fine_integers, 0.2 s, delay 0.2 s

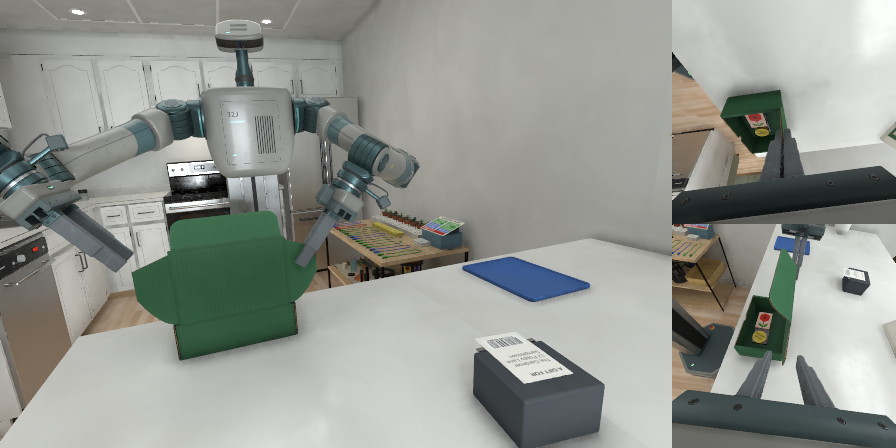R 688 -308 1154, -1 62 -78, 100 1 0, 45. L 689 19 1099, -1 -61 -79, 100 0 -2, 2. Base. Camera 1368 -119 1325, -93 30 -22, 32 95 -6
68814,-30806,115444,-18207,-18381,-6340,4495,68915,1854,109910,18387,18545,-6516,205,0,0,0

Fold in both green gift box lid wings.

68793,-26637,109949,-18288,-18340,-6171,4495,68810,1784,109921,18350,18506,-6494,0,1,-2,0
